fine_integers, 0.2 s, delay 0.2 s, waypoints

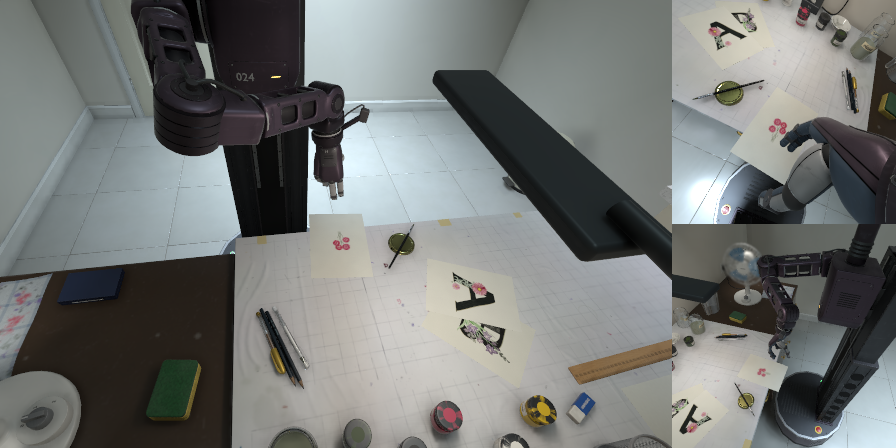R 235 160 148, -47 24 -85, 85 -12 -51, 60, tips 13 5 104, 20 76 105, 5 78 105, -8 34 55, -18 33 50. Camera 816 5 650, -65 18 -74, 19 98 8
23490,16042,14829,-20153,-16593,2957,5958,1283,494,10419,1970,7611,10509,521,7813,10495,-805,3414,5507,-1818,3266,5019

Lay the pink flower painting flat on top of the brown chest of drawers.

23499,14001,12813,-20048,-13033,2422,3492,1277,2076,10432,1970,6738,10541,520,6862,10506,-807,3418,5507,-1772,3346,4963
